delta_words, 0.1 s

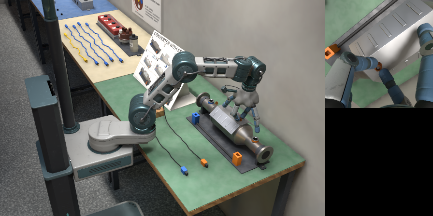R 344 965 1320, -7 99 9, 80 0 60, 11, tips 0 -16 156, 98 0 156, 0 14 154, -98 0 155. Base. Camera 1118, 0 57 82, 100 0 0

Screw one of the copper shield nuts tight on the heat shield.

R down 1 near 1 cw 7 close 11t500505498i500500500m500495498r500500500 B500500500
